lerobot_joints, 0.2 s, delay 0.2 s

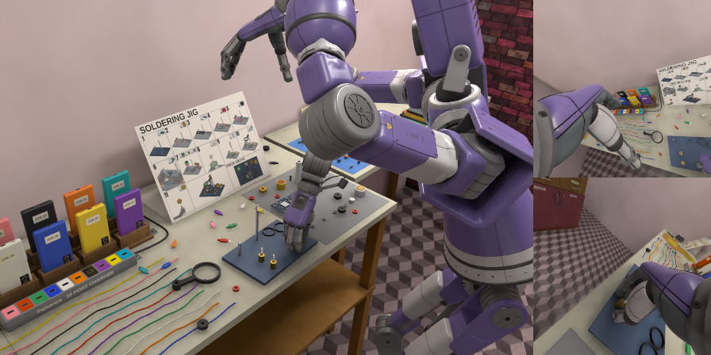R joints 95 42 -112 116 47 -32 23, 368 -22 28, 0 0 -100, 34 94 0, 27, tips 15 26 124, 23 67 126, 7 68 125, -10 41 66. L joints 137 34 -63 98 -97 111 -120, 464 111 541, 0 0 -100, -100 0 0, 96, tips 15 12 123, 21 -106 124, 4 -106 125, -13 -107 122. Torso joints 465. Base. Camera 281 1041 877, 14 -84 -52, -98 -19 3
{"right_j1.pos": 94.8, "right_j2.pos": 41.9, "right_j3.pos": -112.2, "right_j4.pos": 116.5, "right_j5.pos": 47.2, "right_j6.pos": -31.7, "right_j7.pos": 22.6, "right_grip.pos": 28, "right_thumb_x.pos": 14.7, "right_thumb_y.pos": 25.7, "right_thumb_z.pos": 124.5, "right_index_x.pos": 23.4, "right_index_y.pos": 67.3, "right_index_z.pos": 125.7, "right_middle_x.pos": 6.8, "right_middle_y.pos": 68.2, "right_middle_z.pos": 125.1, "right_ring_x.pos": -10.2, "right_ring_y.pos": 40.6, "right_ring_z.pos": 65.5, "left_j1.pos": 137.5, "left_j2.pos": 34.3, "left_j3.pos": -63.4, "left_j4.pos": 98.2, "left_j5.pos": -96.9, "left_j6.pos": 110.8, "left_j7.pos": -119.5, "left_grip.pos": 100, "left_thumb_x.pos": 15.1, "left_thumb_y.pos": 12.0, "left_thumb_z.pos": 123.1, "left_index_x.pos": 21.1, "left_index_y.pos": -105.7, "left_index_z.pos": 124.2, "left_middle_x.pos": 4.0, "left_middle_y.pos": -106.2, "left_middle_z.pos": 125.3, "left_ring_x.pos": -12.5, "left_ring_y.pos": -106.9, "left_ring_z.pos": 121.5, "t1.pos": 465.4, "forward.pos": 0.0, "left.pos": 0.0, "turn_left.pos": 0.0}

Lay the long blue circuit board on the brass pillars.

{"right_j1.pos": 97.4, "right_j2.pos": 43.1, "right_j3.pos": -111.3, "right_j4.pos": 119.6, "right_j5.pos": 49.3, "right_j6.pos": -33.9, "right_j7.pos": 23.1, "right_grip.pos": 52, "right_thumb_x.pos": 14.7, "right_thumb_y.pos": 11.9, "right_thumb_z.pos": 124.5, "right_index_x.pos": 23.4, "right_index_y.pos": 81.7, "right_index_z.pos": 125.7, "right_middle_x.pos": 6.2, "right_middle_y.pos": 82.1, "right_middle_z.pos": 125.1, "right_ring_x.pos": -10.2, "right_ring_y.pos": 40.6, "right_ring_z.pos": 65.9, "left_j1.pos": 137.5, "left_j2.pos": 34.3, "left_j3.pos": -63.4, "left_j4.pos": 98.2, "left_j5.pos": -96.9, "left_j6.pos": 110.8, "left_j7.pos": -119.5, "left_grip.pos": 100, "left_thumb_x.pos": 15.1, "left_thumb_y.pos": 12.0, "left_thumb_z.pos": 123.1, "left_index_x.pos": 21.1, "left_index_y.pos": -105.7, "left_index_z.pos": 124.2, "left_middle_x.pos": 4.0, "left_middle_y.pos": -106.2, "left_middle_z.pos": 125.3, "left_ring_x.pos": -12.5, "left_ring_y.pos": -106.9, "left_ring_z.pos": 121.5, "t1.pos": 465.4, "forward.pos": 0.0, "left.pos": 0.0, "turn_left.pos": 0.0}
